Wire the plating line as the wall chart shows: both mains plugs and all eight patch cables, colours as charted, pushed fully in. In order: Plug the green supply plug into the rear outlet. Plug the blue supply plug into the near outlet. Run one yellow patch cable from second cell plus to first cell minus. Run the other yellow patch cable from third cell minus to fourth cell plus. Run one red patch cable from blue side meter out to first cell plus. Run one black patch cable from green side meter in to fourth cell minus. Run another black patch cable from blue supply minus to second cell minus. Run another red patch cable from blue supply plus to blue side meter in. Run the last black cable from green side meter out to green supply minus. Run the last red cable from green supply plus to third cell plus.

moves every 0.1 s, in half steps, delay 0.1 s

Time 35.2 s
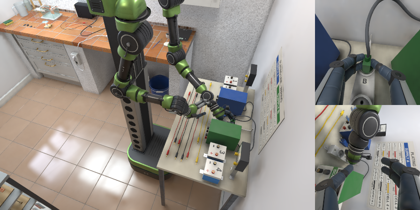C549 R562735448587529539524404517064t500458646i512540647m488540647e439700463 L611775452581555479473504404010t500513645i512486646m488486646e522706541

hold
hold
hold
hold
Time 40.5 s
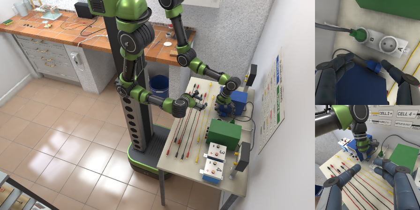C549 R556726453578554533533510406029t500476646i512522646m488522646e447702466 L603772469528595484406531514061t500540645i512462647m488461647e539702530

R495492502526512515500 L491516537540524508500
R495492502519508512500 L495516528533520514500
R497494503514506508500 L497516518525514517500
L498514510515506515500
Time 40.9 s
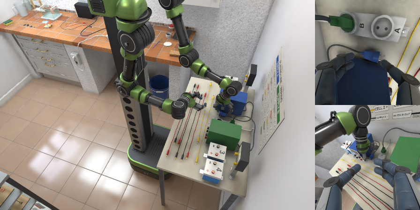C549 R555725453575556536525527407029t500476646i512522646m488522646e447702467 L602775476523597503408521534061t500540645i512462647m488461647e544698524

L500510506509502510500
hold
L499502502
L497500501
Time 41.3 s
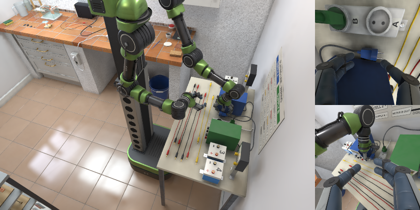C549 R555725453575555537523530407029t500476646i512522646m488522646e447702467 L602777476518598508408514536061t500540645i512462647m488461647e547696522

hold
R497500501
hold
hold
hold
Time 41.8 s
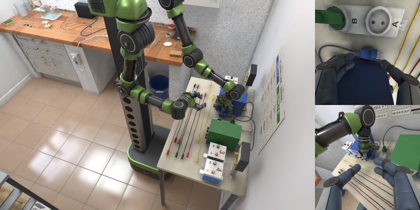C549 R555725453575555536523530407029t500476646i512522646m488522646e447702467 L602777476517598508408513536061t500540645i512462647m488461647e547696521

L499502502501500503500
L500504500503500508500
L503512499505502515500
L503518499504502521500
L503522499505500519500
